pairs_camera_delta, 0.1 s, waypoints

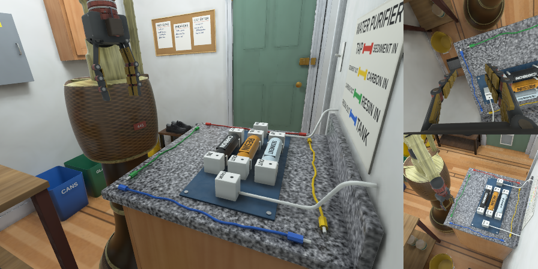R -216 -116 547, 10 95 31, 64 -30 71, 69. Base. Camera 357, -6 -93 -36

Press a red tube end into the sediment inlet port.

position x=+57 y=+0 z=+30 rotation rx=-0.1 ry=+0.2 rz=-1.8 grip=-40 | base forward=+0 left=+0 turn_left=+0.0
